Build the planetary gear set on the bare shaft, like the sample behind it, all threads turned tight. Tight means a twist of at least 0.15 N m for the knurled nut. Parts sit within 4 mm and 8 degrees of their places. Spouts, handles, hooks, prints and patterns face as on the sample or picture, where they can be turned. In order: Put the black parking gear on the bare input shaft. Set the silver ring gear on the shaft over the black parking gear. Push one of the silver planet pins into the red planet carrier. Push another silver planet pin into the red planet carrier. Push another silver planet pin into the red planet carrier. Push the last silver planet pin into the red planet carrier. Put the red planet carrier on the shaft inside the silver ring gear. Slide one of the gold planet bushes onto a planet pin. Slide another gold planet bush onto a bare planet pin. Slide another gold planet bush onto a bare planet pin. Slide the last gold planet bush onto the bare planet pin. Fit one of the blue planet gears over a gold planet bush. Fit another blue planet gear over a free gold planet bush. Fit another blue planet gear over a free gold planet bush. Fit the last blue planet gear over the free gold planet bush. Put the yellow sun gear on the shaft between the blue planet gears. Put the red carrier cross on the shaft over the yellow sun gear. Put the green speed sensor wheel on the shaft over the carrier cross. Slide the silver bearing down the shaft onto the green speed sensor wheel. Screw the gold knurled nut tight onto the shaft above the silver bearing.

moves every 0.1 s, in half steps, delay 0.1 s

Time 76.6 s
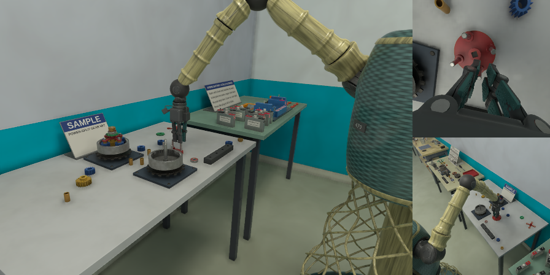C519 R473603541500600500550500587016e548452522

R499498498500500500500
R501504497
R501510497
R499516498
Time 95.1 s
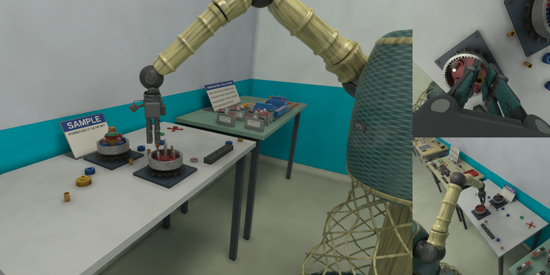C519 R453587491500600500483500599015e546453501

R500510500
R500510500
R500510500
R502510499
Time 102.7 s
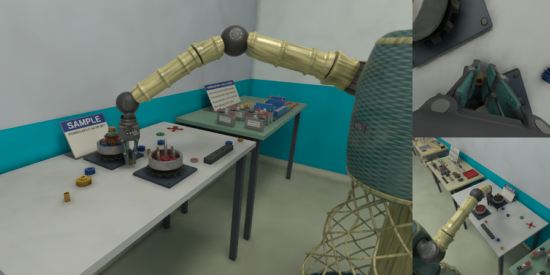C519 R427612499499600500404500471015e529494524

hold
R501490497
R501478497
R503458498
R507442496
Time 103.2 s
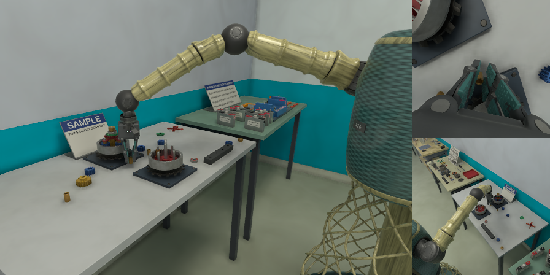C519 R427610499499600500404500471015e529493524

R513434490500502500500
R518436484
R527440476502504499500
R535444469499506498500
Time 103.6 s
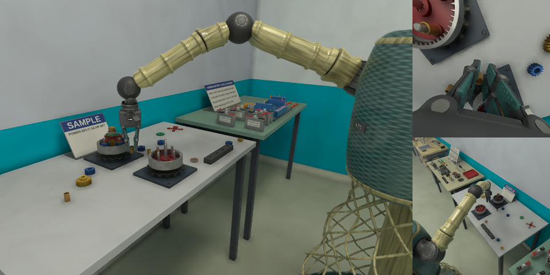C519 R430596497499600500404499473015e533482524

R545448463499506498500
R554454457500508500500e527438495
R560462449500508500500
R567470442499510498500
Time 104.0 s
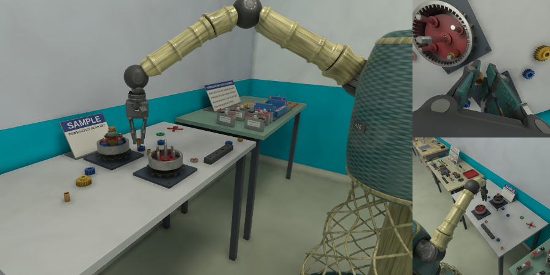C519 R441585488499600500402499478015e538468523

R571478440501510497500
R569488441501510497500
R558498450500508500500
R545506463500506500500
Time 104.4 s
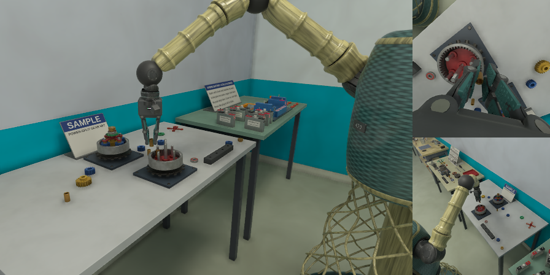C519 R456582476499600501401499485015e545455517

R527510476499504498500
R515512486
R506508494
hold
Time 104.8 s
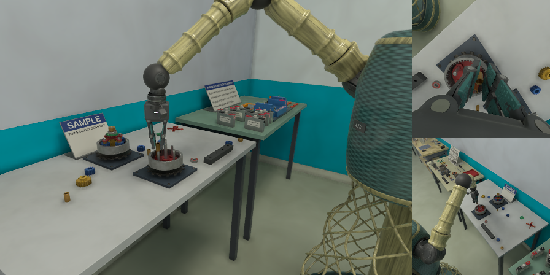C519 R461584471500600501401500488015e547452514

hold
hold
R499500503
R499502506
R498504508502500499500
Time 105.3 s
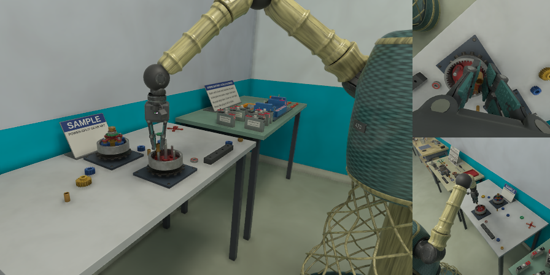C519 R461584471500600501401500488015e547452514

R496504509
R498504508501500497500
R498504508
R500506507
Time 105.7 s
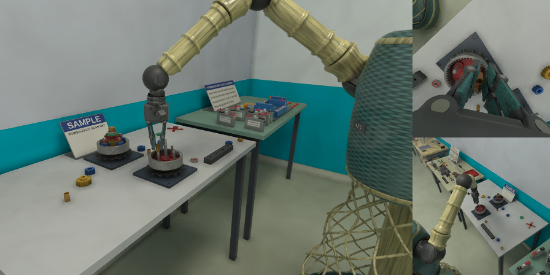C519 R461585473501600501401501488015e546453514

R500510504
R500510500
R500510500
R500510500
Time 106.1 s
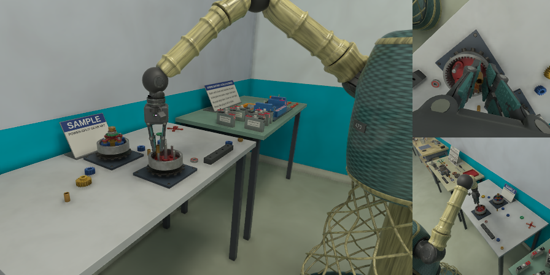C519 R460587474501600501401502488015e545455515

R500510500
R500510500
R502510499
R502510499
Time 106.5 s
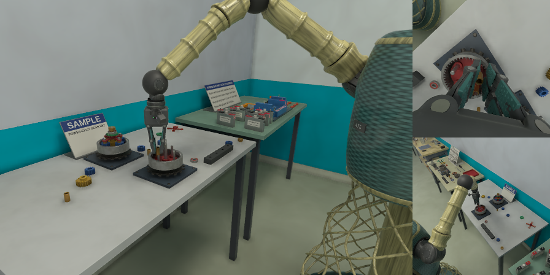C519 R460589474501600501401501488015e544456515

R502510499
R500510500
R500512500
R500510500
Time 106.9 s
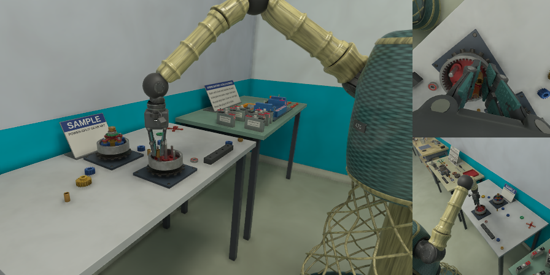C519 R460592474501600501401501488015e543457514

R502510499
R502510499501500502500
R502510499499500503500
R502508499498500504500
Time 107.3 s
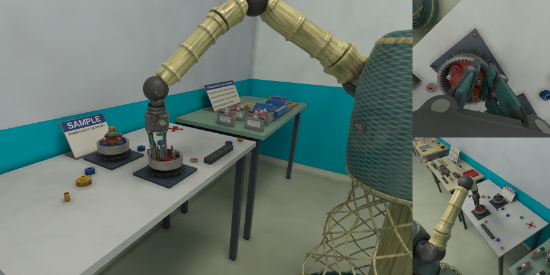C519 R461594474501600501401501488015e543458514

R502508499499500506500
R500510500
R502510499
hold
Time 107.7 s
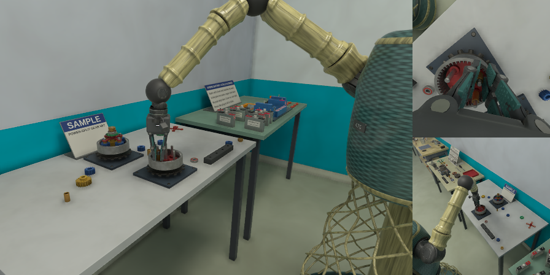C519 R461596475498600501401498488015e543458514

hold
R500500500
hold
hold
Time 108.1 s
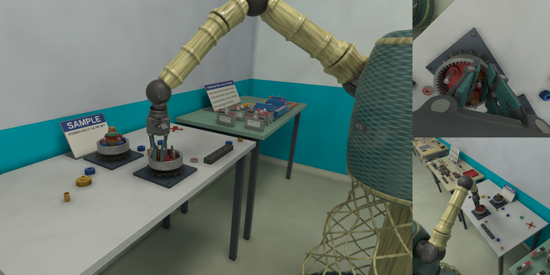C519 R461597475498600501401498488015e543458513

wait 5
R500500500500500500510
R500500500500500500508
hold
hold
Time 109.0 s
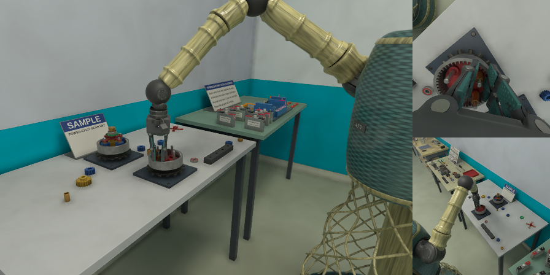C519 R461597475498600501401498488024e543458514

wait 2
R502492499
R502480499
R502460499
R500446500
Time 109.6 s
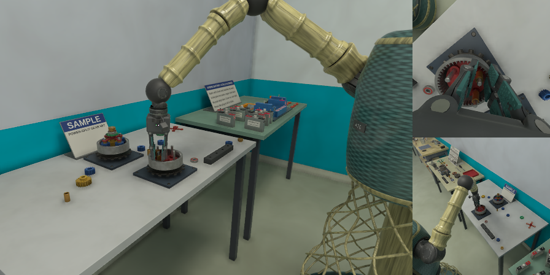C519 R461595475498600501401498488023e543457514

R499440506
R496442512500498500507
R492450521499496498500
R489456528499496498500
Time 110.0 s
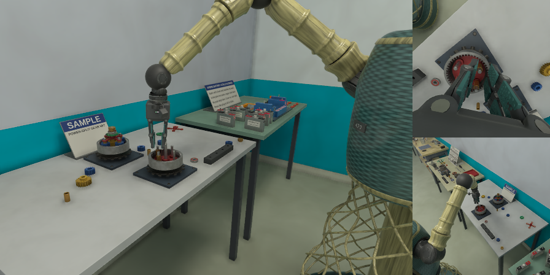C519 R461583476498600501401498487025e548451516

R487468536502494499500
R484474543502492499500
R480482552500490500500
R477492561500488500500
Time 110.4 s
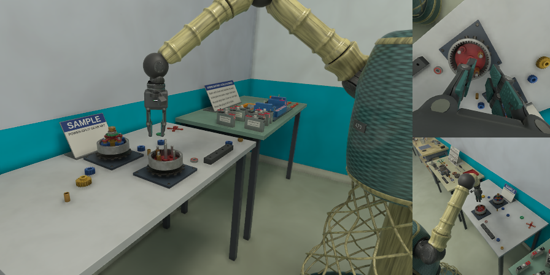C519 R457575483499600501402499482030e550449523

R474506572500486500500
R469516580500486500500
R470530584502484499500
R468538588502484499500
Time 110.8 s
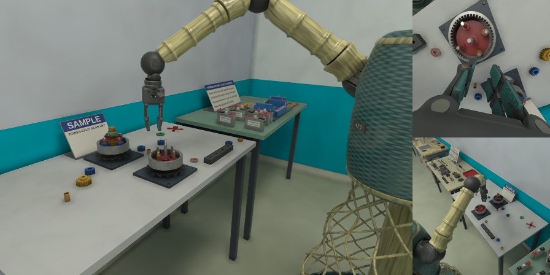C519 R451576501499600500404499471030e548456536

R469550583500484500500
R472556576500486500500
R476558564500488500500
R480558552501490502500
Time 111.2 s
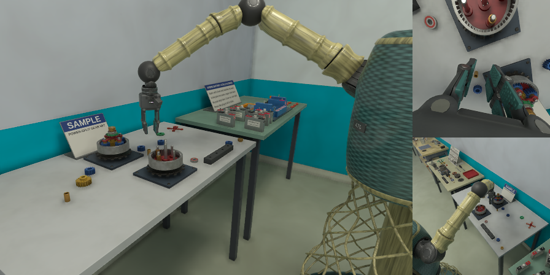C519 R445586517500600500408500461030e545466543

R487556536501492502500
R491550524
R496538512
R499526503
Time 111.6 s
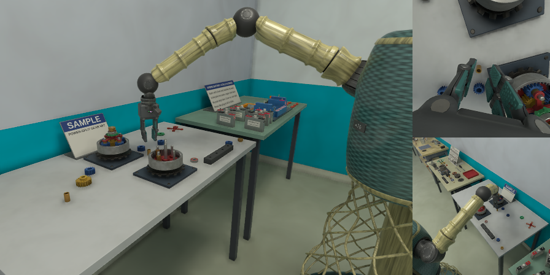C519 R441598526500600500410500456030e541476547

hold
R502502499500498500500
hold
R500500500
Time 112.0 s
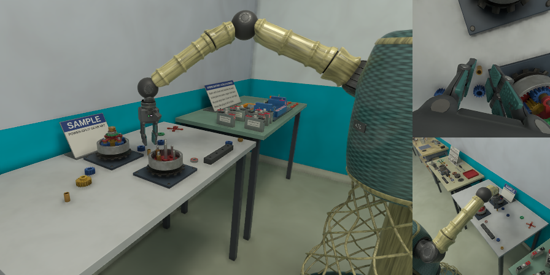C519 R441601527499600500410499456030e540478547

R499500498
R501508497
R502520499
R501536502
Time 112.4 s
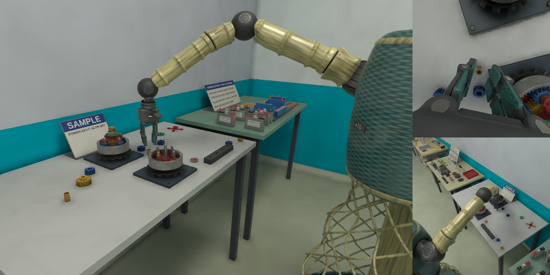C519 R441602527500600500411499455030e540478547

R500544500
R500538500
R502526499
R502512499
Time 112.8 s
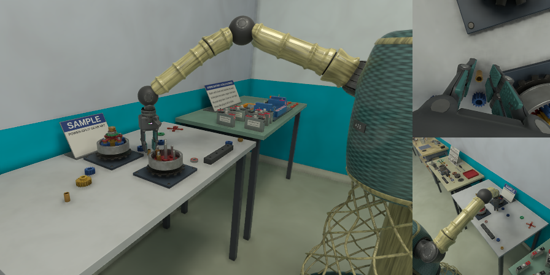C519 R441611527500600500411500455030e538483547

hold
hold
R500498500500500500470
hold
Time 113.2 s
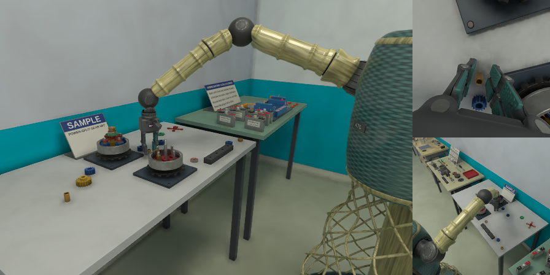C519 R441613527500600500411499455030e538484546

hold
hold
hold
hold
R499490498
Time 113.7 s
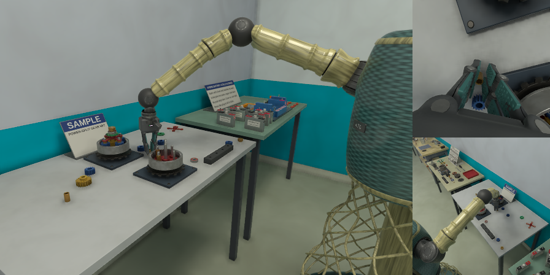C519 R441612527500600500411500455015e538484547

R501476497
R502456496
R506440491e518462506
R513428483e521454503
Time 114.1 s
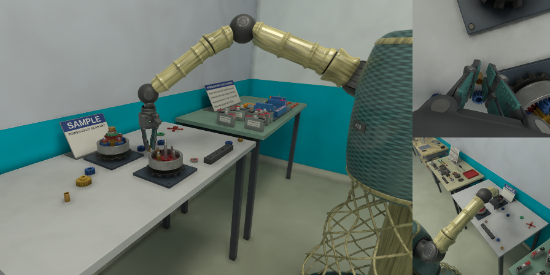C519 R441606526499600500411499455015e539481547

R518424475e524446497
R525424464502500499500e525440491
R532424452
R541428441
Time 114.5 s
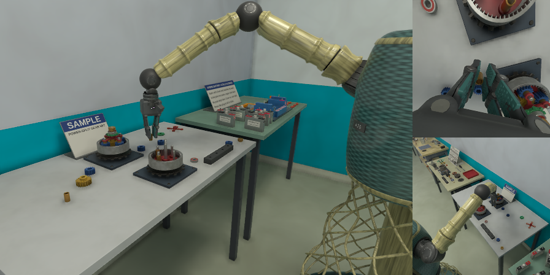C519 R446590520499600500410499456015e544469547

R548432433
R551440426
R553450422
R554460420
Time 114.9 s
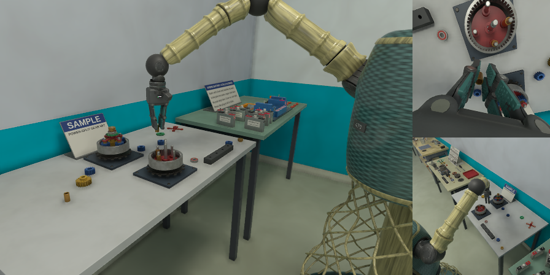C519 R456576505499600501410499455015e551455542

R556468419
R553482422
R548494430
R540506440
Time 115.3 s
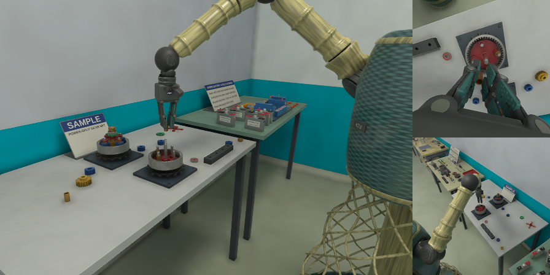C519 R468570489499600501410500456015e556444534

R534516448
R529526459
R522532467
R516540476
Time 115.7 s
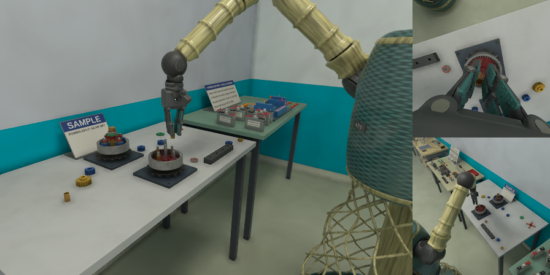C519 R475574478500600501410500456015e557441526

R511544484
R506538491
R502526496
R502512499
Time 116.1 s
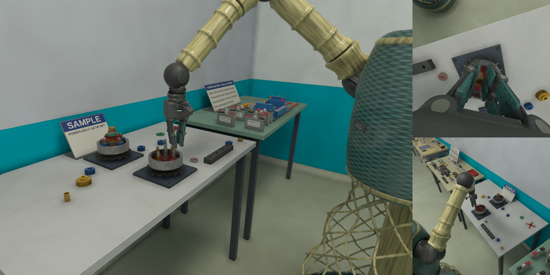C519 R477583475500600501410500456015e554444523

hold
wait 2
R499500503
R497502507
R495504508
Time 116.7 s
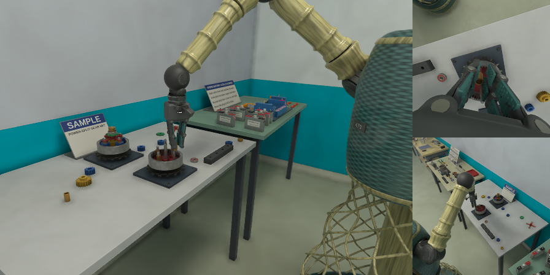C519 R477584475500600501410500456015e553445522

R496504509499500498500
R496504509
R495504508
R495504508
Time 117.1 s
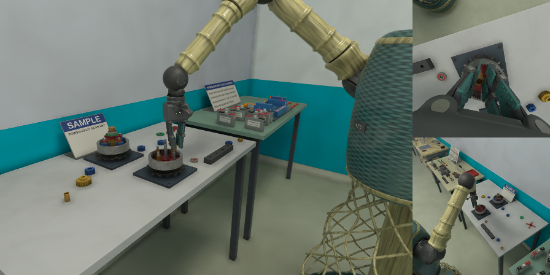C519 R476585477501600500410500456015e552446524

R498506504
R499510503
R500512500
R500510500
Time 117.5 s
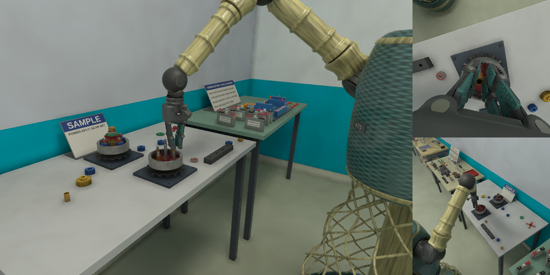C519 R476587479501600500410501456015e552447525

R502510499
R502510499
R500510500
R500510500
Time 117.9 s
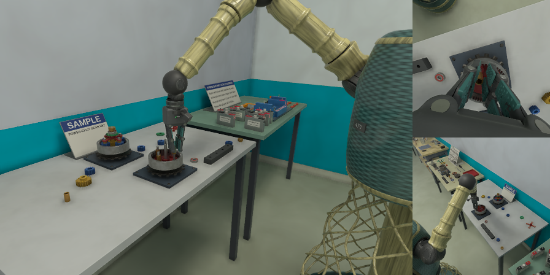C519 R476589479501600500410501456015e551449524

R499510498
R502510499
R502510499
R502510499
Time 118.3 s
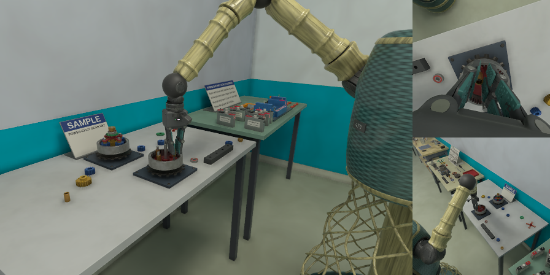C519 R476592479501600500410501456015e550450524

R500510500
R500510500498500501500
R502510499
R502510499499500503500
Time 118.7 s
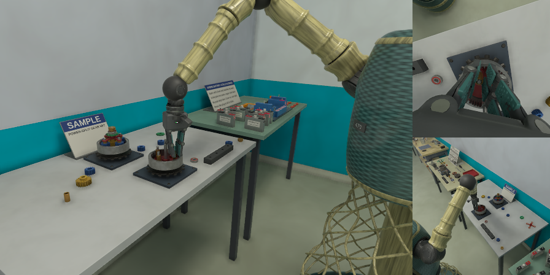C519 R476594479500600500410500456015e549451524

R502510499
R502510499501500502500
R502510499
hold
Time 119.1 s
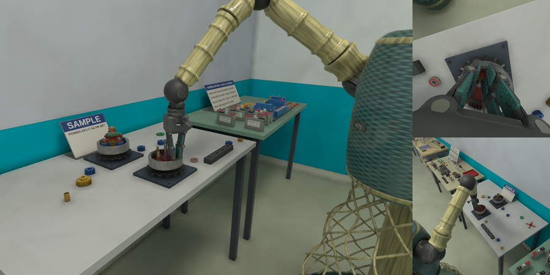C519 R476596479499600500410499456015e548452523

hold
R500500500
hold
hold
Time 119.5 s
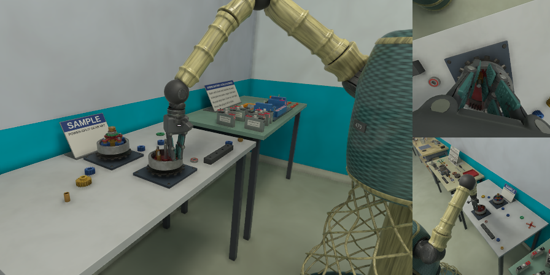C519 R476597478499600500410499456015e548452522

hold
R500500500
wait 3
R502500499500500500510
R500500500500500500508
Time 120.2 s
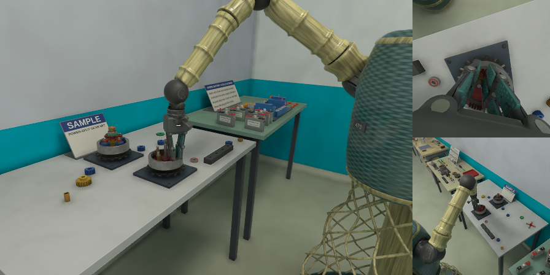C519 R476597479499600500410499456015e548452523

hold
hold
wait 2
R502492499
R502484499
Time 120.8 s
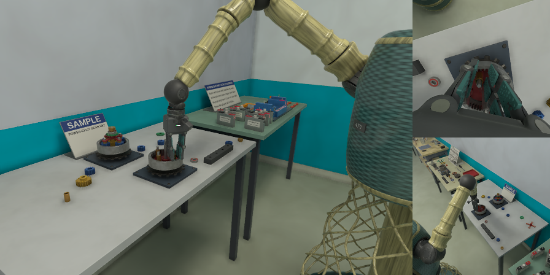C519 R476596479499600500410499456023e548452523

R502466499
R502450499
R502436499
R500426500
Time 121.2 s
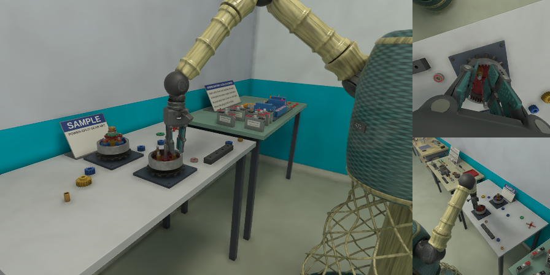C519 R476588479499600500410499456023e551448524

R500428500
R499438498
R499456498
R502474499
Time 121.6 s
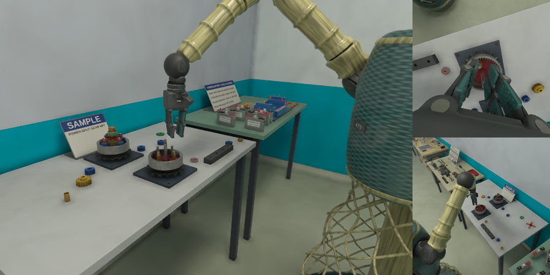C519 R476573478499600500410499456023e558440527

R500488500
R500496500
hold
hold
B501500502
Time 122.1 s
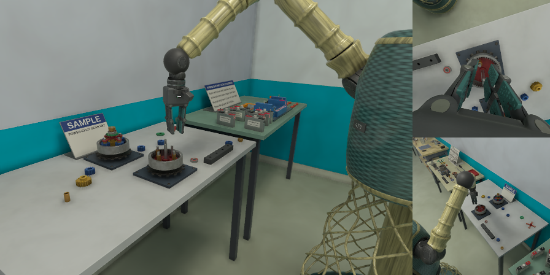C519 R476571479499600500410499456023e559439527

B505500508
B511500518
B517500527
R497502495 B523501535
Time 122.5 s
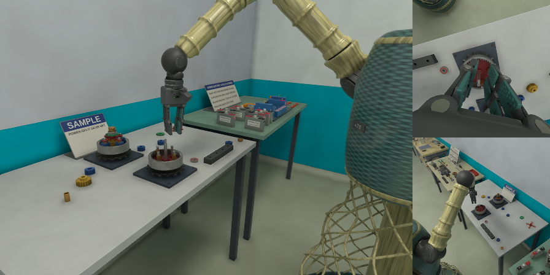C519 R473571473498600499412498453023e554439524

R500500496 B528501544
B533501551
R498502497 B537502558
B541502565
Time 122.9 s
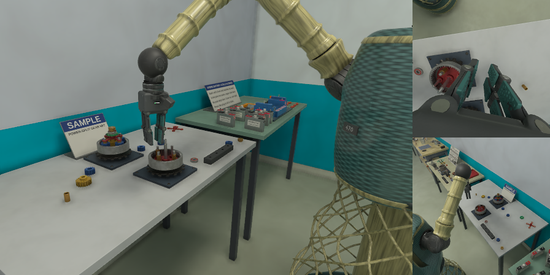C519 R460571445499600499419499442023e534439506

R500502496 B544503569
R501498497 B547503575
R502498496 B549504578
B549504579
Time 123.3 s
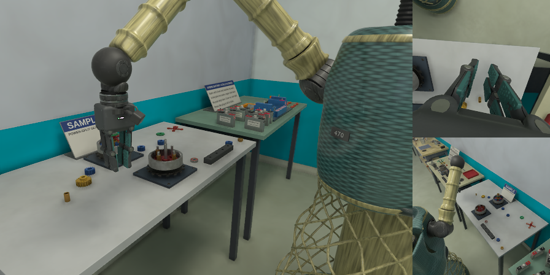C519 R447571397499600499433499426023e506440472

B550504579
B551504578
B549504577
B547504575
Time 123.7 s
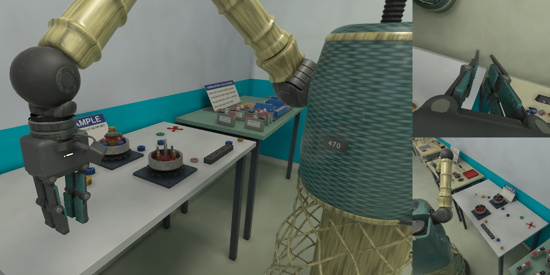C519 R445571339499600499453499412023e484439427

B545503571
B543503566
B540503563
B535502556
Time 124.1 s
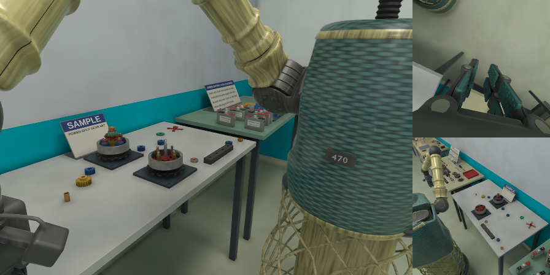C519 R455571289499600499474499404023e474439383

R501498502 B530502547
B525502540
R500496504 B520501531
B514501521
